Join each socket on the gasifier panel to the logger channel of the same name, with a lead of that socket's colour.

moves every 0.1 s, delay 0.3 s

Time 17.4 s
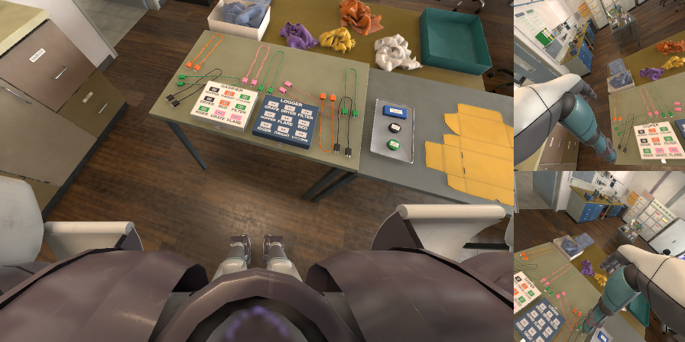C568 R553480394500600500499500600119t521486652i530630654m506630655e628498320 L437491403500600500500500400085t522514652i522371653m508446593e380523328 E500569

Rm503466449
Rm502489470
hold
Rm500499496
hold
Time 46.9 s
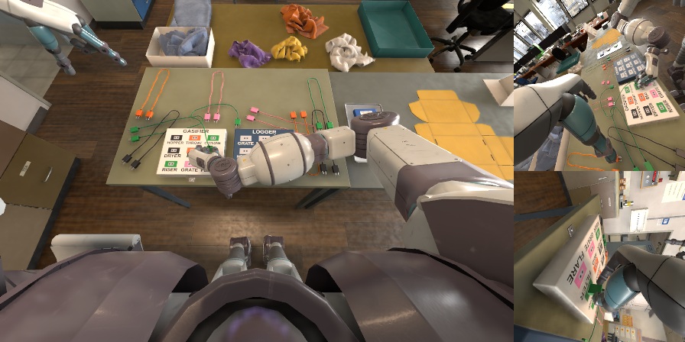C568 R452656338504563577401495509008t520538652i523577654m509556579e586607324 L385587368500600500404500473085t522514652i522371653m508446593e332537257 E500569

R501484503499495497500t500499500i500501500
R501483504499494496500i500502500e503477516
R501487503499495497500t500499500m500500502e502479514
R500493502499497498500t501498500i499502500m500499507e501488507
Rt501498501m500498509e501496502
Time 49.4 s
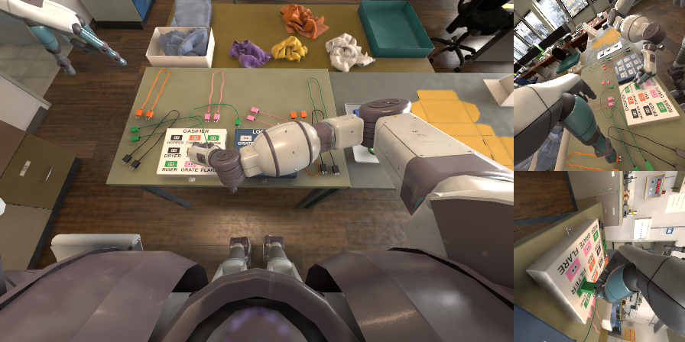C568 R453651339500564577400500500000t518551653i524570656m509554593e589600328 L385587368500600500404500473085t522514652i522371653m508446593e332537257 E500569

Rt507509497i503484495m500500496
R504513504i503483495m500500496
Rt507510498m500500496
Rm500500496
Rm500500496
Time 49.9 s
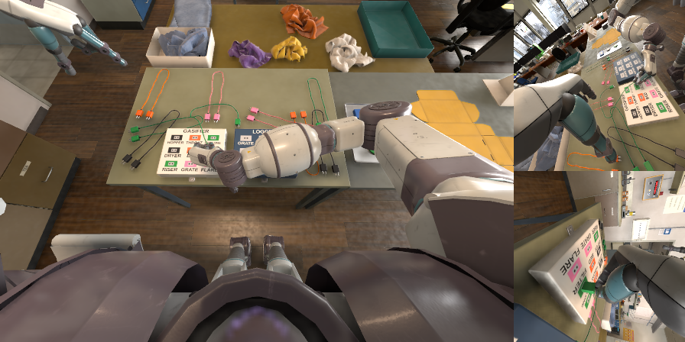C568 R453652339498563577400498499000t516552652i524570656m509554587e589601327 L385587368500600500404500473085t522514652i522371653m508446593e332537258 E500569

Rt506508498i502485496m500501497
Rt506505499i502488497m500501499
Rt506506499i502487497m500501502
Rm500500503
hold
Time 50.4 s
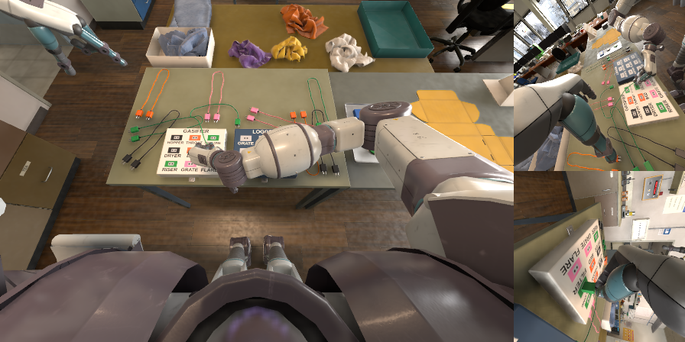C568 R453652338498563577400498499000t516553653i524570656m509555580e589601327 L385587368500600500404500473085t522514652i522371653m508446593e332537257 E500569

Rm500500502
R504511504t506503499i501490497m500500502
R503508503499500499500t506492501i500501499m500500505e500498502
R502505502t506481501i498514500m500500507
R501501500500500499500t505479501i498515500m500500507
R500495500500500500500t502485500i498521498
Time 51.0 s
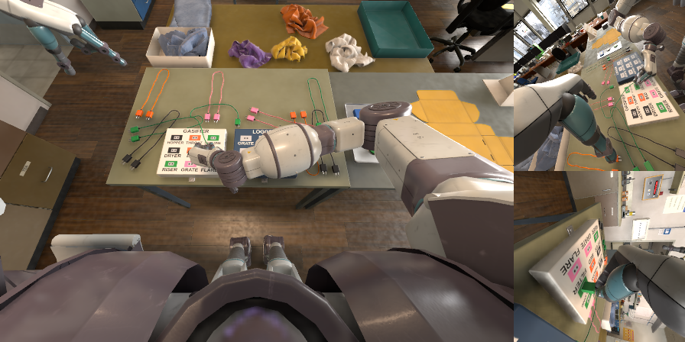C568 R453652338498563577400498499000t515552653i524570656m509555585e590601327 L385587368500600500404500473085t522514652i522371653m508446593e332537257 E500569

R499487500i499515497
R499476502t500498499i500504498
R500466505i500497500e498479512
R500464514i500496501e499473515
R500466525i500497501e502471515
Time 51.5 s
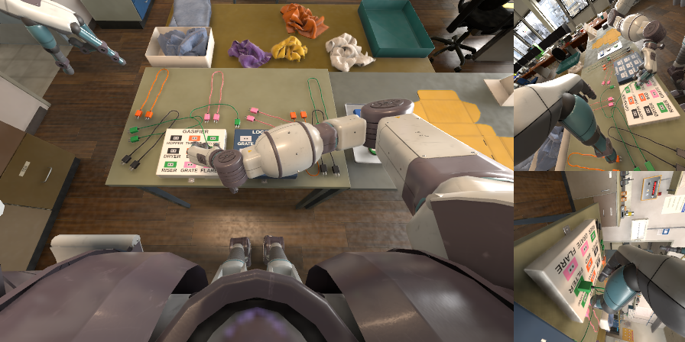C568 R453647337498563577400497499022t522530653i522590654m509555592e590599327 L385586367500600500404500473085t522514652i522371653m508446593e332537256 E500569

R501474533e504473513
R500480539t500500501e506474511
R500488539e505479507
R500495535e504486504
R501503525500500500500e503494501
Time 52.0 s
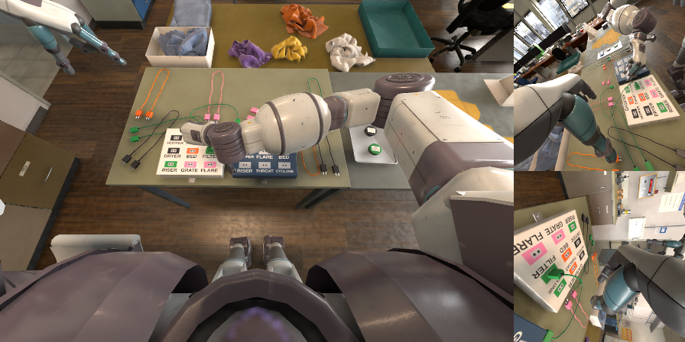C568 R453630349498563577400498499020t521530653i522586655m509555592e591586335 L385587367500600500404500473085t522514652i522371653m508446593e332537256 E500569

R501508513e502500499
R500506506
R500504502
R500502500
hold
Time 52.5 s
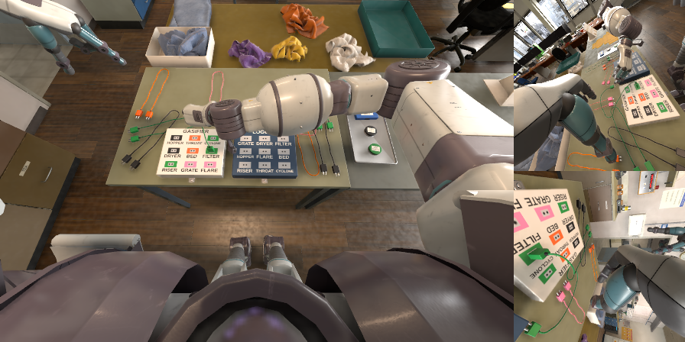C568 R453629363498563577400498499020t521530654i522586655m509555592e593579337 L385587368500600500404500473085t522514652i522371653m508446593e332537256 E500569

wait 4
R500501499
hold
R500501500
hold
hold
hold
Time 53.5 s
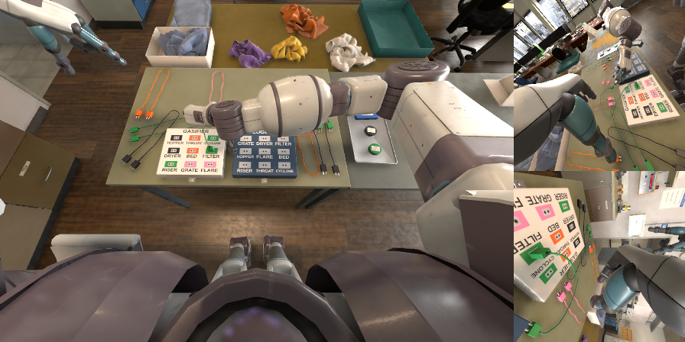C568 R453630364498563577400498499020t521530654i522586655m509555592e593580337 L385587368500600500404500473085t522514652i522371653m508446593e332537257 E500569

R501501500499501500500
R503501501498503501500
R506502503497505502500e503501499
R509502505496507504500e505500498
R512502506494510505500e507501497
R515503506492512506500e508503496
R518505507491514507500e510503495
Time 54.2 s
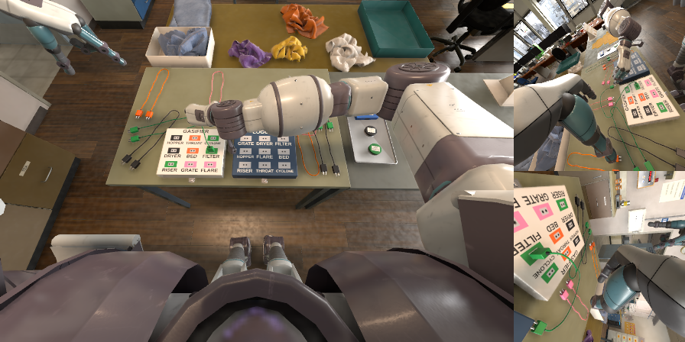C568 R455631364500565576400496504020t521530654i522586655m509555592e593580336 L385587368500600500404500473085t522514652i522371653m508446593e332537257 E500569

R520505509491517508500e511503494
R522504510490519510500e511503493
R525505510489521511500e513503492
R527505510489523512500e514504492
R529504511489524513500e514503492
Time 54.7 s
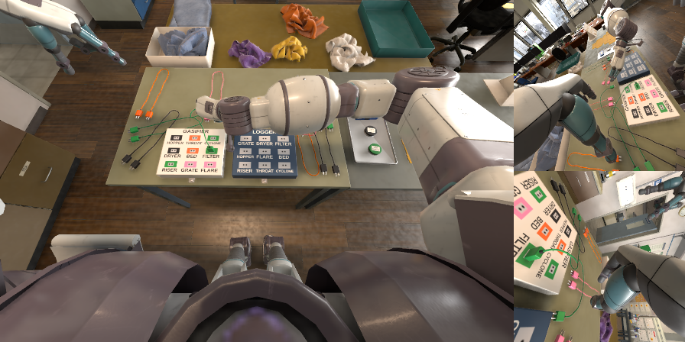C568 R465633368509578562407485532020t521530654i522586655m509555592e598581334 L385587368500600500404500473085t522514652i522371653m508446593e332537256 E500569

R531504511490526513500e515504491
R532504511490528514500e515503490
R534503511491529515500e516503489
R536503511492530515500e517503488
R537503510493531515500e517503488
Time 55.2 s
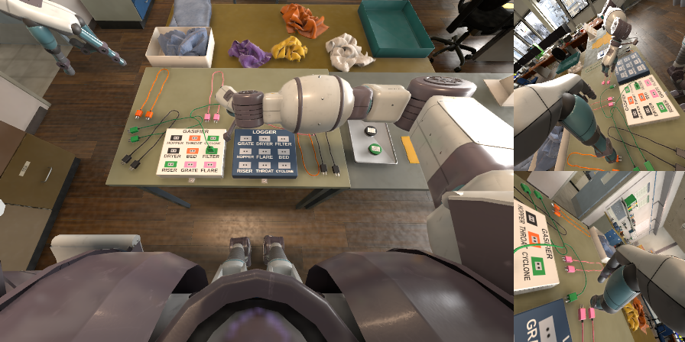C568 R479636372512590541432477569020t521530654i522586655m509555592e607583329 L385587367500600500404500473085t522514652i522371653m508446593e332537256 E500569

R539501511495532516500e517501488
R540502510496532516500e517502488
R541501510497532515500e516502488
R541499509498532514500e515501488
R542498508500532513500e514500488
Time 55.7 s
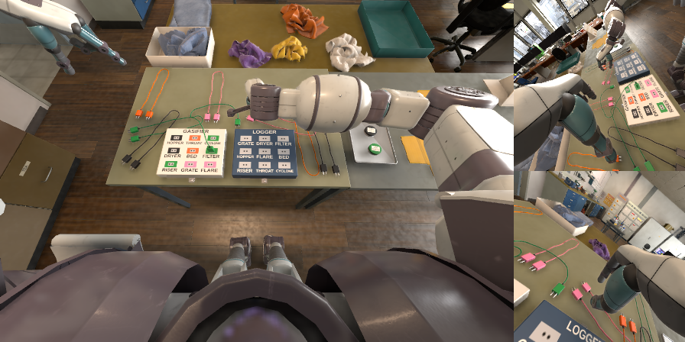C568 R501638378499598522495478598020t521530654i522586655m509555592e616584323 L385587368500600500404500473085t522514652i522371653m508446593e332537256 E500569

R542499506501531513500e514500488
R541498505502530512500e513500488
R541497504503529510500e512500489
R540496503504528509500e511499490
R538497502504526509500e511499490
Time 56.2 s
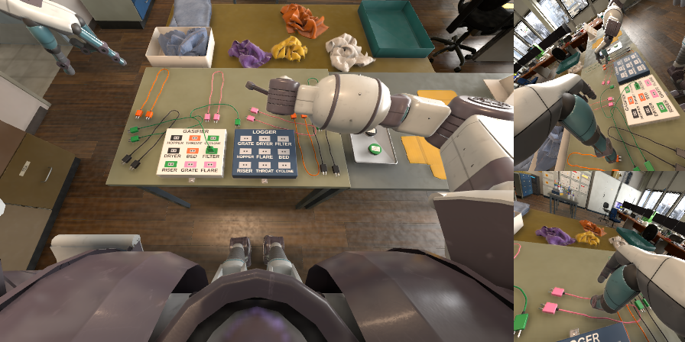C568 R523637382485596525555488582020t521530654i522586655m509555592e626585315 L385587368500600500404500473085t522514652i522371653m508446593e332537256 E500569

R535496501504524508500e510499491
R533496500504522506500e509499491
R530496499505519505500e507499492
R526496498505517504500e507499493
R522497497504515503500e505500495
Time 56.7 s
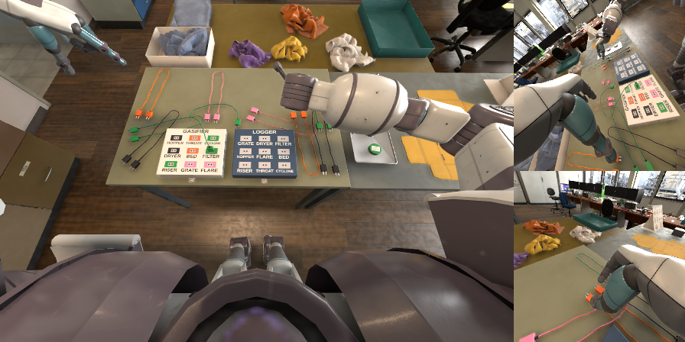C568 R544635384483590539589497545020t521530654i522586655m509555592e633584309 L385587368500600500404500473085t522514652i522371653m508446593e332537256 E500569

R519496499503512502500e504499496
R515497499503510502500e504499497
R511499498502507501500e502500498
R506500499501504500500e501500499
R502499500
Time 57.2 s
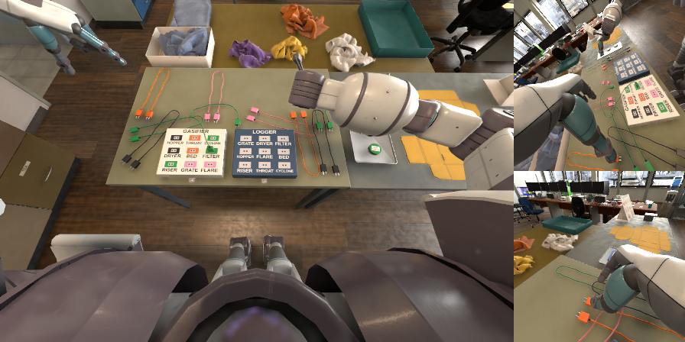C568 R557633384490586550598501519020t521530654i523586655m509555592e637584305 L385587368500600500404500473085t522514652i522371653m508446593e332537257 E500569

hold
hold
hold
hold
hold
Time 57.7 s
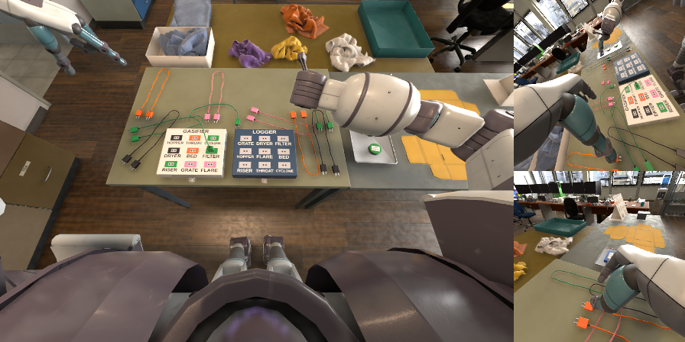C568 R560633384492585552599501513020t521530654i523586655m509555592e638583304 L385587368500600500404500473085t522514652i522371653m508446593e332537257 E500569

R500510500
R500522500
R500538500500500501500e496514495
R500547501e495516495
R500548500e493517495
R500540500e493515495
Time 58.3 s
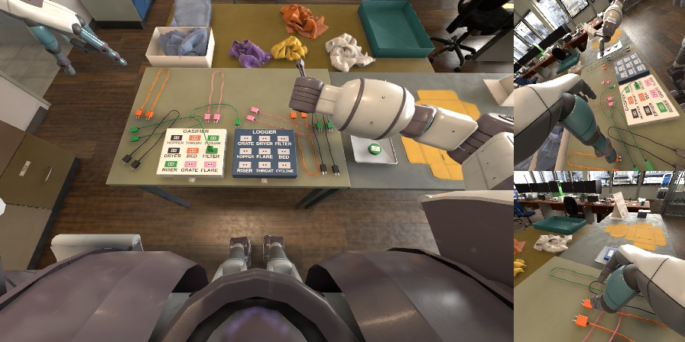C568 R560639384492585552599501514020t521530654i523586655m509555592e638585303 L385587368500600500404500473085t522514652i522371653m508446593e332537257 E500569

R500528500e495510497
R500518499
R500508500
R500502500
R500501500
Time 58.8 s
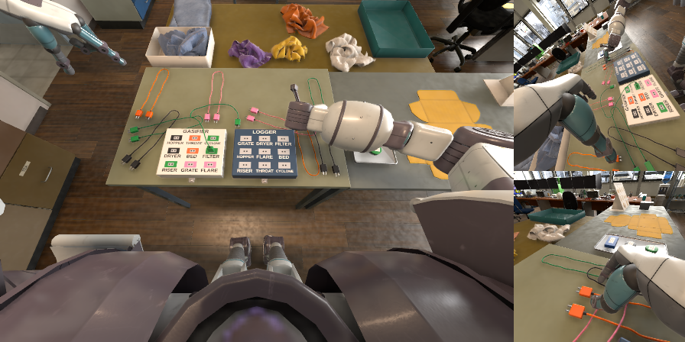C568 R559660384491585552599502513020t521530654i523586655m509555592e634593301 L385587368500600500404500473085t522514652i522371653m508446593e332537256 E500569

hold
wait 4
R500499500
hold
hold
hold
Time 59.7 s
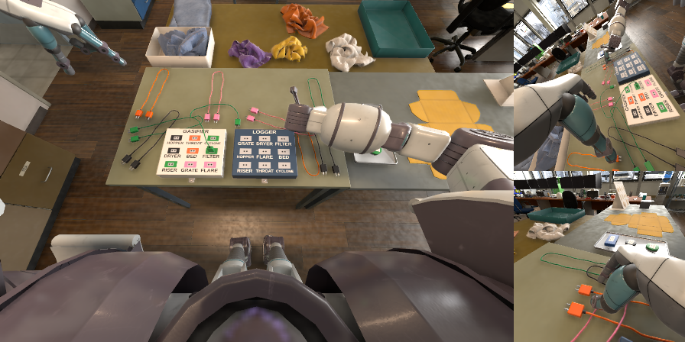C568 R559662384491585552599502513020t521530654i523586655m509555592e634594300 L385587368500600500404500473085t522514652i522371653m508446593e332537256 E500569

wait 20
R501503506502501500500
R502508511505501501500e496510495
R503514514507500501500e495518489
R503517514507500500500e493522487
R501515510506500500500e493520488
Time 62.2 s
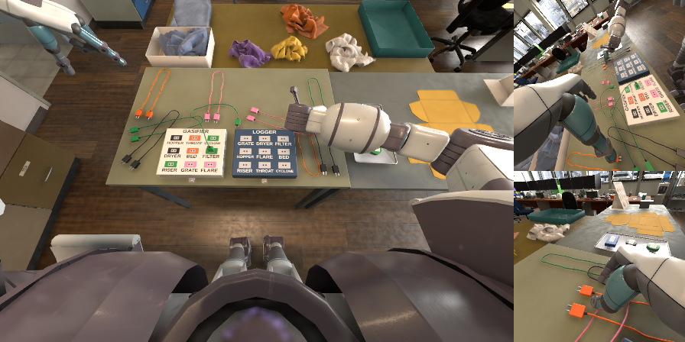C568 R560662386491584554599502513020t521530654i523586655m509555592e634594301 L385587368500600500404500473085t522514652i522371653m508446593e332537257 E500569

R500510504505500501500e495515490
R500506501504501500500e497511491
Re497509493
R500501500501500500500
hold
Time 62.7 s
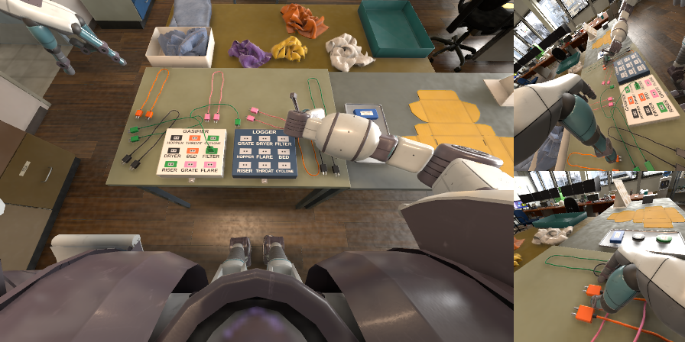C568 R561669391491578562599502512020t521530654i523586655m509555592e631604295 L385587368500600500404500473085t522514652i522371653m508446593e332537256 E500569

hold
hold
Rt499504500i500496500
R500502500t500506500i501494500
Ri501494500
Rt499506500i501494500
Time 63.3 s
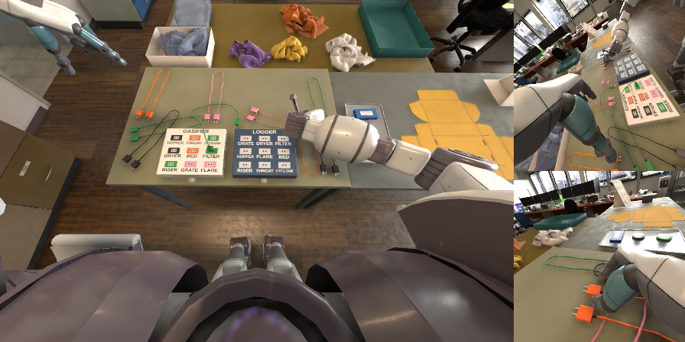C568 R561669391491577563599502512019t522530654i523586655m509555592e630606293 L385587368500600500404500473085t522514652i522371653m508446593e332537257 E500569

R500502501t498506499i500494500
Rt498507499i500497500
Rt499506498i501495498
R500503500t500512497i502489497m500500496
Rt500516495i502484495
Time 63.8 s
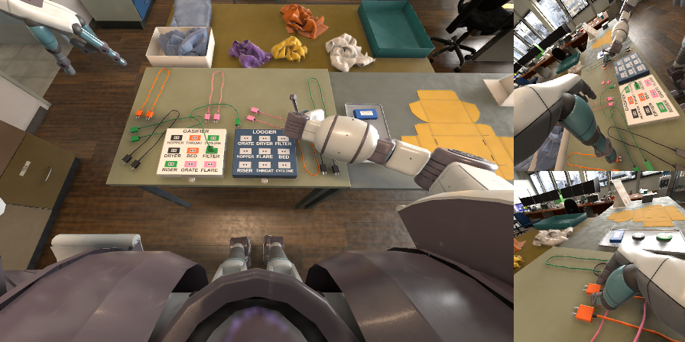C568 R561669391491577564599502512010t523536654i523578656m509555593e630606293 L385587368500600500404500473085t522514652i522371653m508446593e332537257 E500569

R501502501m500500496
Rt499517495i502484495m500500496
Rm500500496
Rm500500496
hold
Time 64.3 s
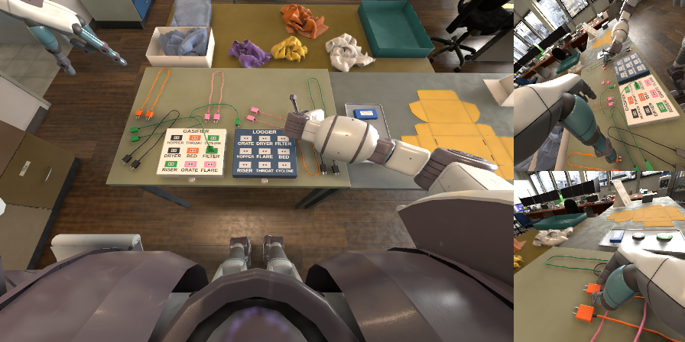C568 R561669391491577564599502512008t523537653i523577655m509555588e630606293 L385587368500600500404500473085t522514652i522371653m508446593e332537257 E500569

Rm500500496
hold
R501500500499499500500m500500496
R503496501497495499500e507498494
R505491502494490499500e513495489
R507483501492486498500t501512497i502489497m500501499e520485491
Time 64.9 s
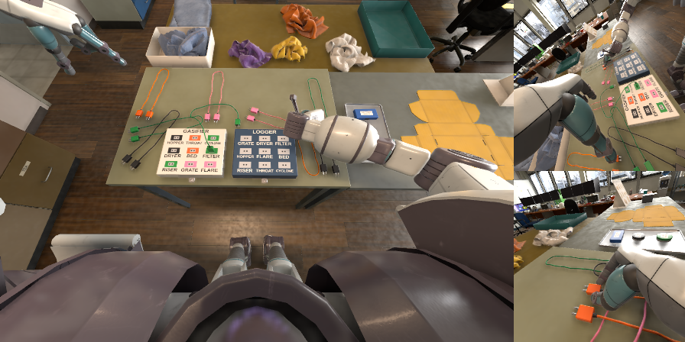C568 R561669391491577564599502512008t523537653i523577655m509555581e630606293 L385587368500600500404500473085t522514652i522371653m508446593e332537257 E500569

R507476502492483498500t502510498i502490498e524474495
R507474502492482497500t502512497i502489497e524470497
R506474503492483497500t502513497i502486496e522469499
R506475503491483496500t502512497i501488496
R505473504491482496500t502513497i501487496
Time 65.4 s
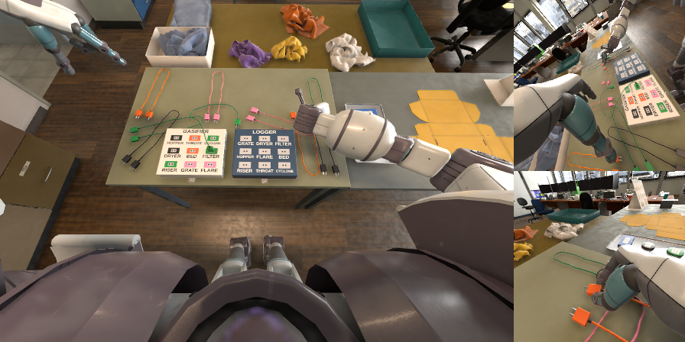C568 R563663391482583552595501532009t521538653i524578655m509556578e638600290 L385587368500600500404500473085t522514652i522371653m508446593e332537257 E500569

R505473504492482495500t502515496i502486496
R504474504493483495500t502517495i502484495
R502475502493483495500t502514496i502486496
R500475501493483494500t502515496i502485495
R499477498494483493500t502514497i502486496e508478504
